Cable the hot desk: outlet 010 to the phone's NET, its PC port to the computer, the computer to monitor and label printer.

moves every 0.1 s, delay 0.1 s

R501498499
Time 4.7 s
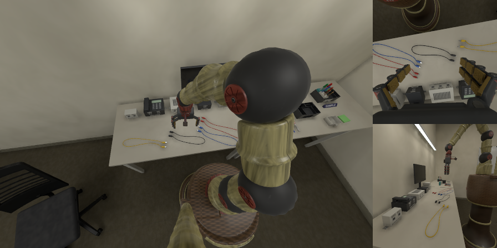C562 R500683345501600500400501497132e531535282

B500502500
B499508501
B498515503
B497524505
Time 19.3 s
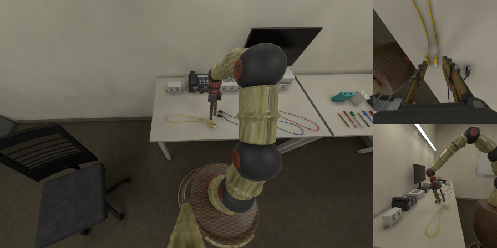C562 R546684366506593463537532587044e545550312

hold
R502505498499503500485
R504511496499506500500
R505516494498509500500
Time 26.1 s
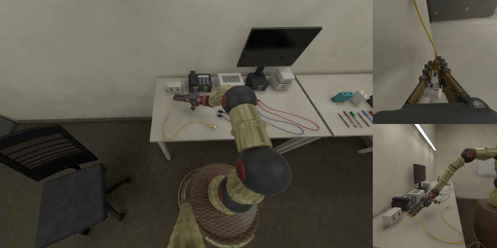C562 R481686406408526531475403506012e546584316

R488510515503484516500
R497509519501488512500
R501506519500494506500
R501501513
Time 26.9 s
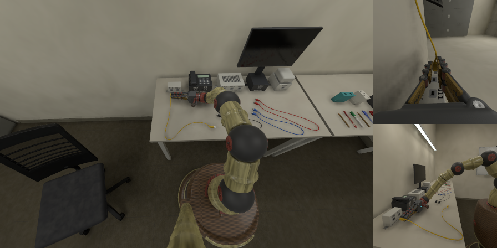C562 R476691415401506512494400499012e546610333

hold
hold
Re499512497
hold
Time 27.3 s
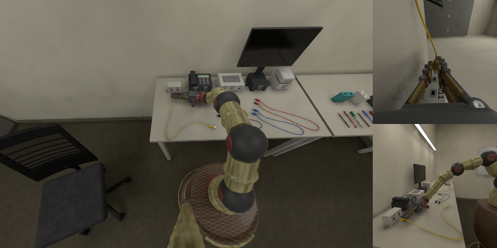C562 R476691415401506512494400499012e546610333

hold
R500499503
R500500508
R500501512501500501500
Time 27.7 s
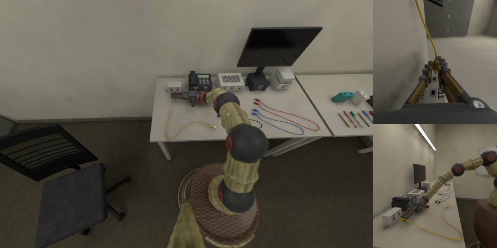C562 R476691416401506512494400499012e546611333

R500501513
R500500511501501500500
R500498509
R500498507
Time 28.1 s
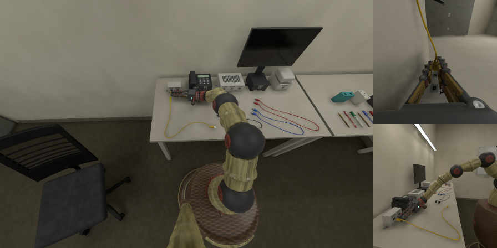C562 R476692421401506513493400498012e546615335

R501499505
R501498504
R501497504
Re499512502
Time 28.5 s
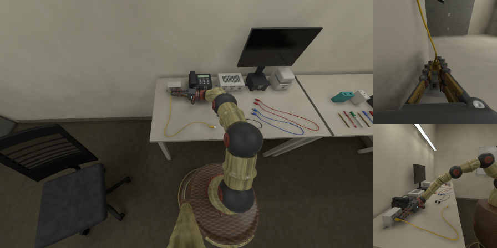C562 R476692423401506513494400498012e546616336

hold
hold
hold
R500498504
R500498507500501500500
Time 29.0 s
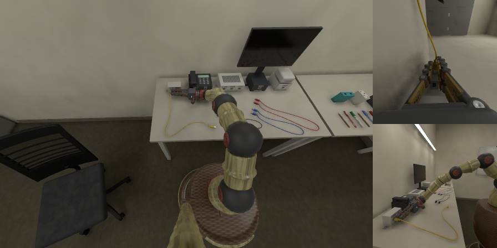C562 R476692424401506513494400498012e546618336

R499497509500502500500
R499497510
R499498509
R499498508
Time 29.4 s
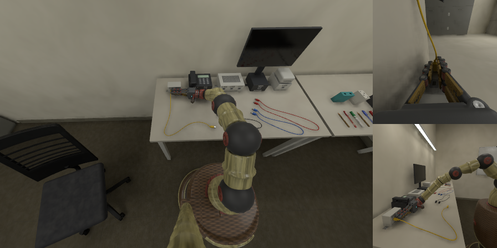C562 R475692426401506513494400498012e546619338

R499498508500502500500
hold
hold
R499498505501501500500
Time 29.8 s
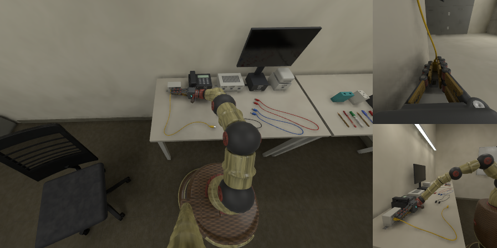C561 R475692428401506513494400498012e546620339

R500498502500499500500
R500498499
R501498496500498501510
R501498496500498501509
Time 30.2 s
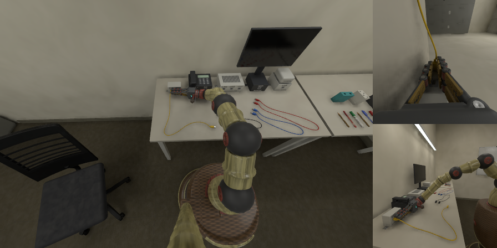C562 R475692427401506514493400498012e546618338

hold
hold
hold
hold
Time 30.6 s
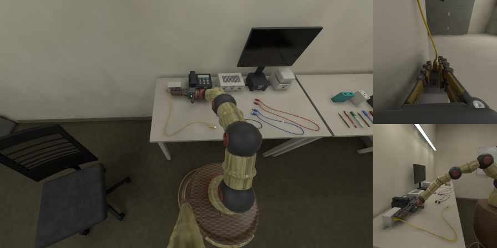C562 R475692425401506513494400498021e546618337

hold
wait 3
R501496498
hold
hold
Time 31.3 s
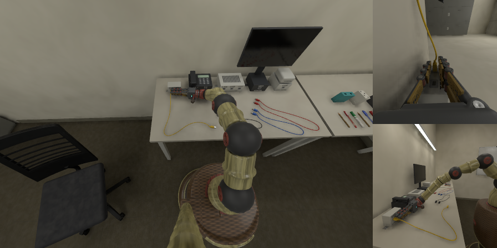C562 R475692425401506513494400498021e546618337

hold
R510492496
R519484494500501499500
R520476492501506494500
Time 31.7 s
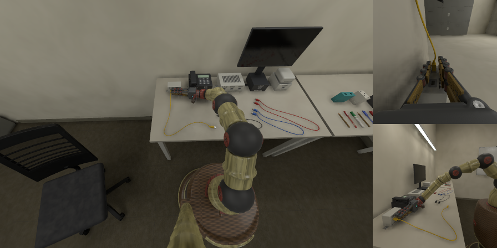C562 R478691424401506513494400498021e547617336

R515472491502511489500
R511474487500514484500
R513478484496515481523
R517485481492516479500
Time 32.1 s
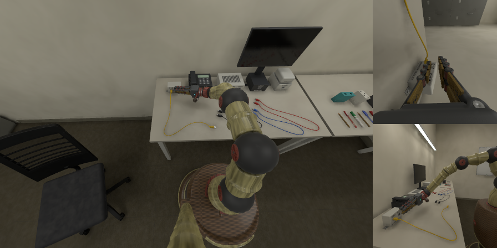C562 R483681421406522528478403500021e548598326

R520491479490515479500
R521497478488514479500
R521499479487512479500
R520499479485512479500
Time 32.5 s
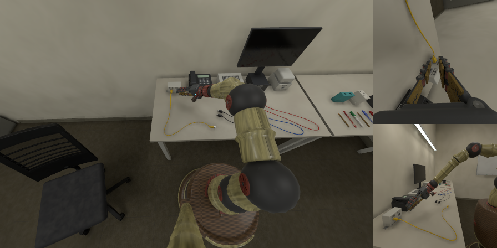C562 R491679413424551541453414521025e547575308

R520499479485511478500
R520499479484511478500
R521499480484511479500
R520499481484510480500
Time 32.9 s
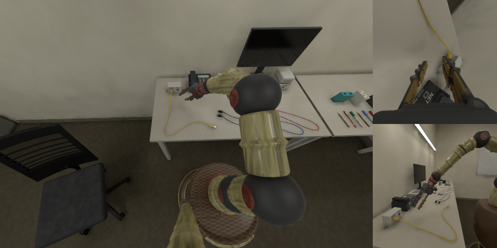C562 R499679404450578538436437545044e543559298

R519499481486509481500
R519499481486510481500
R520499479487511481500
R522499478487512480500
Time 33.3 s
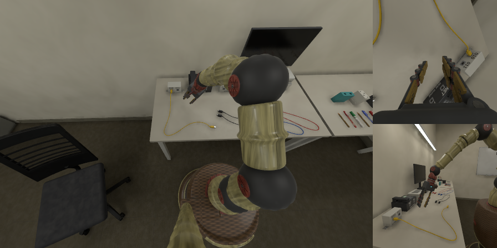C562 R507679397477594527431465564044e539547298

R525499474487514480500
R528499473488516480500
R530498471490519480500
R531498469492521482500
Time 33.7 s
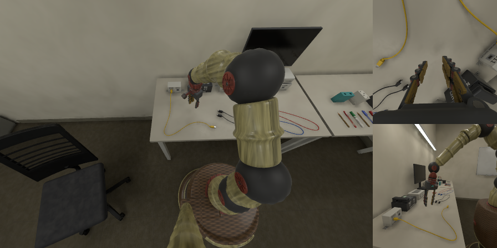C562 R517679386506599513440493580044e535544297

R532498467493524485500
R533498466494526489500
R532498466493527493500
R531498467492527496500
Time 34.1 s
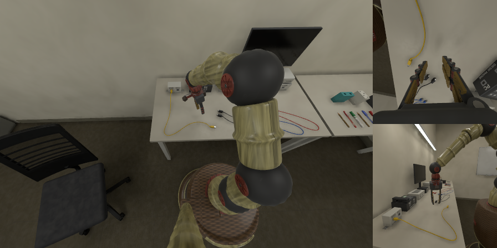C562 R529678373525597499470509595044e534544296

R529500469489526499500
R527502471487525501500
R521506475487522503500
R515509480488517503500
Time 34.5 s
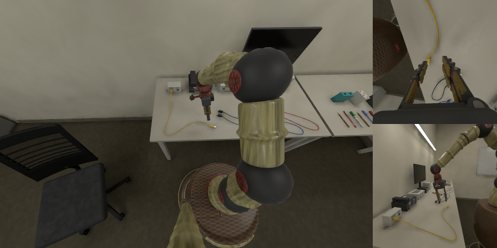C562 R539679362521595477504523597044e538544298

R510511486492510502500
R506510491496505501500
R503506494
Re498494516
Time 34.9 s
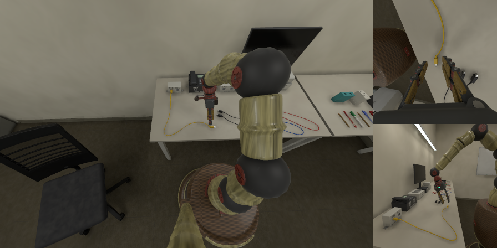C562 R543683356515593465516532593044e541547303

Re498493515
Re498493515
Re498493515
Re498493515
Re498493515
R501499500
hold
